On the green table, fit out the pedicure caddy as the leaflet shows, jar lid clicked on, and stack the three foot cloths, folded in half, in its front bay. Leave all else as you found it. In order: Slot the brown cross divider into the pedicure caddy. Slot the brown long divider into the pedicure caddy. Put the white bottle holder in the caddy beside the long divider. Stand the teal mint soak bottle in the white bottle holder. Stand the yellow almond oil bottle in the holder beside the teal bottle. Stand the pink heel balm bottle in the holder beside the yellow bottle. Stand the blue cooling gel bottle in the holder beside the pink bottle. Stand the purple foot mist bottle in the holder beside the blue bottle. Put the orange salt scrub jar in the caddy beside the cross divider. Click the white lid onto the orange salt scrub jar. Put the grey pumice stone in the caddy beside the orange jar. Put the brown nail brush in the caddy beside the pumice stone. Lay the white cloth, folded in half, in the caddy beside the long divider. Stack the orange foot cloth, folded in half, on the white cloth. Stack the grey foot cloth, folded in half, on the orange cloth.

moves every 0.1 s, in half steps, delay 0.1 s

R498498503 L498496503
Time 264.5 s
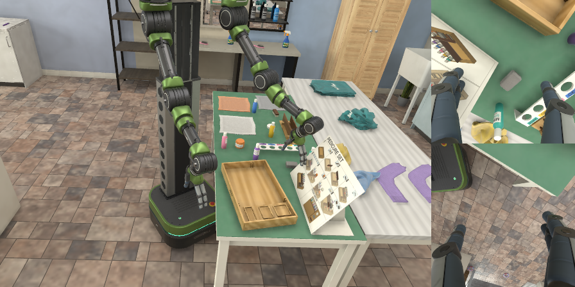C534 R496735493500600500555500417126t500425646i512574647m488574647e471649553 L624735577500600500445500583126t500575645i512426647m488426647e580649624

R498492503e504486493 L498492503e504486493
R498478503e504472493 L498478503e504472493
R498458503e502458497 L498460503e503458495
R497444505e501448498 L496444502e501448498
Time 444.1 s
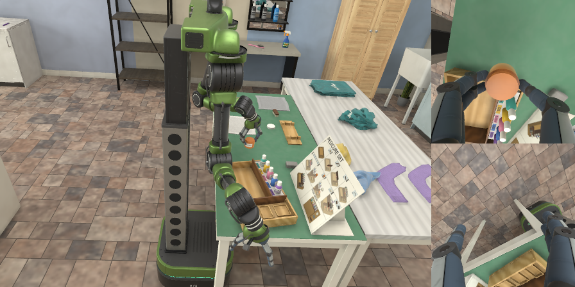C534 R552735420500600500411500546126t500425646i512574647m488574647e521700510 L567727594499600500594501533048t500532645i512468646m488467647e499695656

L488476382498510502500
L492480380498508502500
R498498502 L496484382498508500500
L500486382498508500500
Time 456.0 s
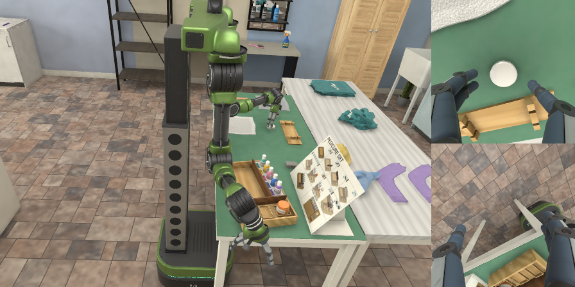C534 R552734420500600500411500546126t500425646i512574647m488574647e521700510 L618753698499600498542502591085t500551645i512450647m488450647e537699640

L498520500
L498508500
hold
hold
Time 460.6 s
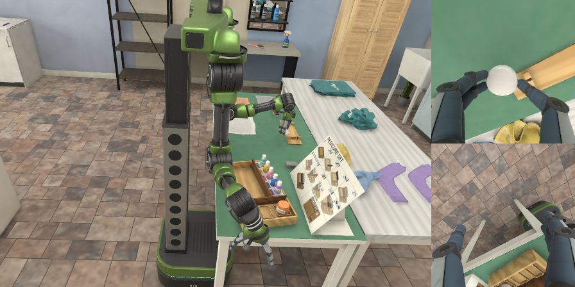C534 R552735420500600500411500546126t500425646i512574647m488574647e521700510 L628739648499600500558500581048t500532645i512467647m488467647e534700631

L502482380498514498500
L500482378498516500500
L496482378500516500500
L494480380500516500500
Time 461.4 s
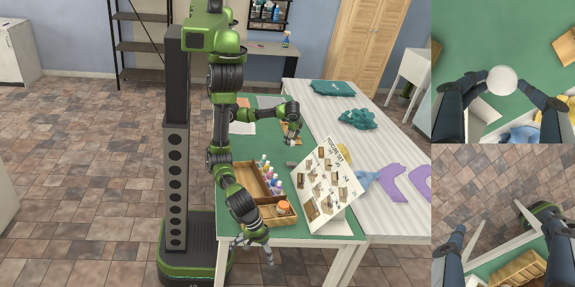C534 R552735420500600500411500546126t500425646i512574647m488574647e521700510 L628733609500600501571500570048t500532645i512467647m488467647e536699625

L482478383498516500500
L480476383498518500500
L478476383500518502500
L476476383500518502500
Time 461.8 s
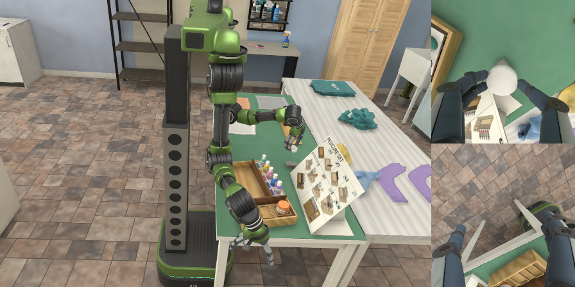C534 R552735420500600500411500546126t500425646i512574647m488574647e521700510 L625730589500600500577500563048t500532645i512467647m488467647e539698620

L474476383498518500500
L474474383498518500500
L474476383498518500500
L476474383498518500500
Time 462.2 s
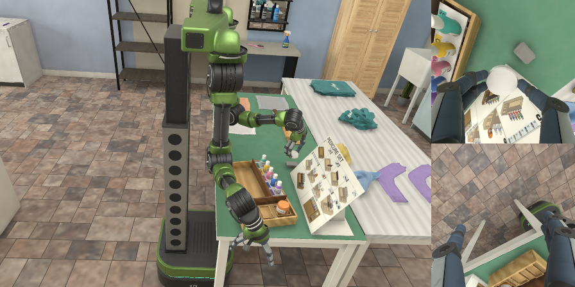C534 R552735420500600500411500546126t500425646i512574647m488574647e521700510 L622726570499600501583500555048t500532645i512467647m488467647e542696613

L474476383498518500500
L474476383498520500500
L474478383498520500500
L474478383498520500500
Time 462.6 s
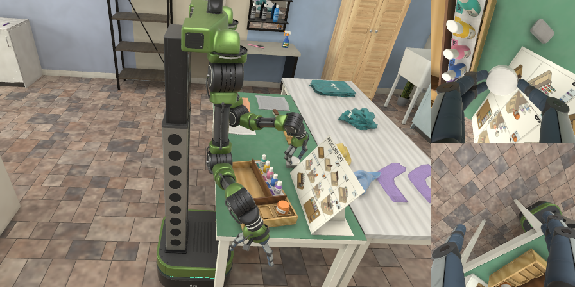C534 R552735420500600500411500546126t500425646i512574647m488574647e521700510 L618723551499600500589500546048t500532645i512467647m488467647e545693604

L474480383498520500500
L474482383498522500500
L472486383498522500500
L468492383498524500500
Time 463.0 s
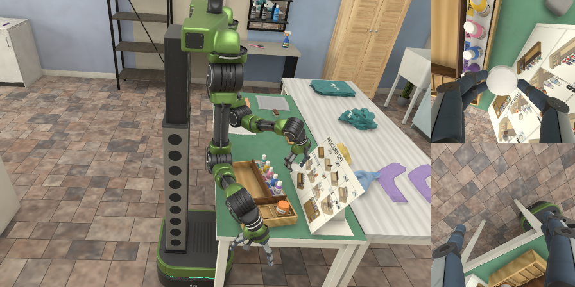C534 R552735420500600500411500546126t500425646i512574647m488574647e521700511 L614720532499600500593501536048t500532645i512467647m488467647e548689593

L464498383498524498500
L460506387498524498500
L456516391498524500500
L453528400498524502500
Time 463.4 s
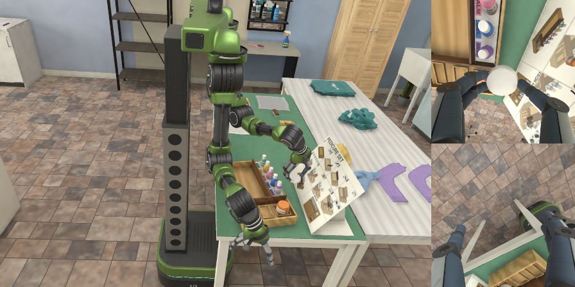C534 R552735420500600500411500546126t500425646i512574647m488574647e521700511 L609720513500600500597500523048t500532645i512467647m488467647e548683583

L451538412498522502500
L451546428498520502500
L454548444498518502500
L461550459498514502500
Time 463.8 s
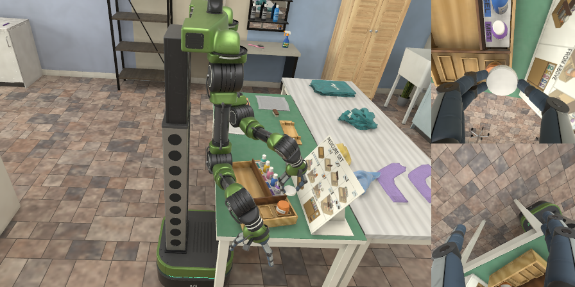C534 R552735420500600500411500546126t500425646i512574647m488574647e521700511 L602726499498600500599502511048t500532645i512467647m488467647e547678575

L471552473
L482550487498506500500
L490544494
L494532500
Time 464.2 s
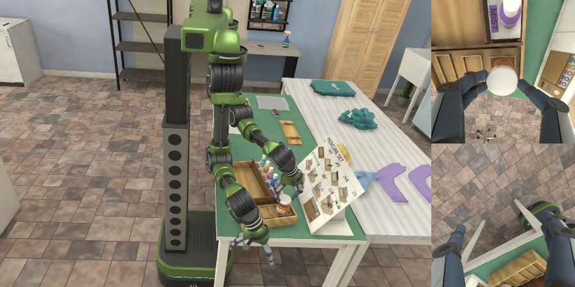C534 R552735420500600500411500546126t500425646i512574647m488574647e521700511 L597735494498600500600502506048t500532645i512467647m488467647e545676572

L496520502500500500500
hold
hold
hold
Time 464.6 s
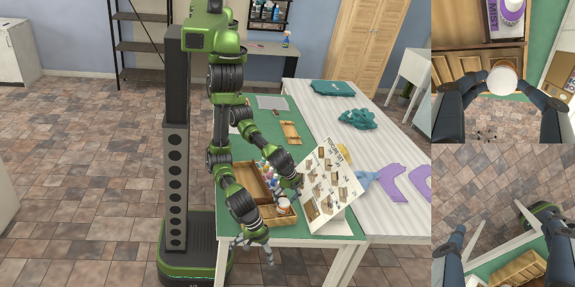C534 R552735420500600500411500546126t500425646i512574647m488574647e521700511 L597738494498600500600502506048t500532645i512467647m488467647e545676572

hold
L500498502
L500500502t500488498i500512498
L502502502
L502502502500500502500
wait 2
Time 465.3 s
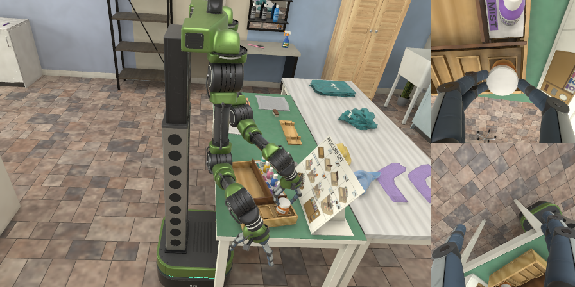C534 R552735420500600500411500546126t500425646i512574647m488574647e521700511 L597739494497600500600503506048t500533645i512468647m488468647e546676572

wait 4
L498498504
hold
hold
hold
L498500502
